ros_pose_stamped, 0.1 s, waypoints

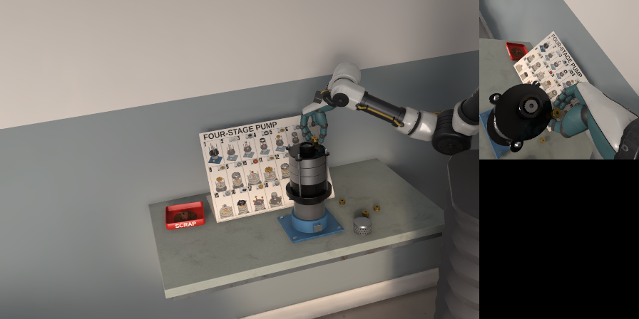R 495 -433 280, -1 -1 -100, 88 -48 0, 27, tips 15 26 125, 24 68 125, 7 68 125, -10 40 63, -21 39 58. Base. Camera 247 947 880, 31 -85 -43, -95 -30 -9
pose: {position: {x: 0.4948, y: -0.4328, z: 0.2805}, orientation: {x: 0.860, y: 0.511, z: -0.005, w: 0.002}}
gripper: {position: 0.0275}
thumb: {thumb_x: 0.0150, thumb_y: 0.0255, thumb_z: 0.1246}
index: {index_x: 0.0236, index_y: 0.0679, index_z: 0.1255}
middle: {middle_x: 0.0066, middle_y: 0.0681, middle_z: 0.1253}
ring: {ring_x: -0.0098, ring_y: 0.0400, ring_z: 0.0627}
little: {little_x: -0.0213, little_y: 0.0388, little_z: 0.0580}
base: {forward: 0.0000, left: 0.0000, turn_left: 0.000}

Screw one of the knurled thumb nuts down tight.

pose: {position: {x: 0.4951, y: -0.4320, z: 0.2810}, orientation: {x: 0.641, y: 0.768, z: -0.001, w: -0.002}}
gripper: {position: 0.0282}
thumb: {thumb_x: 0.0152, thumb_y: 0.0256, thumb_z: 0.1246}
index: {index_x: 0.0235, index_y: 0.0680, index_z: 0.1255}
middle: {middle_x: 0.0066, middle_y: 0.0682, middle_z: 0.1252}
ring: {ring_x: -0.0098, ring_y: 0.0400, ring_z: 0.0646}
little: {little_x: -0.0209, little_y: 0.0389, little_z: 0.0585}
base: {forward: 0.0003, left: 0.0000, turn_left: 0.000}
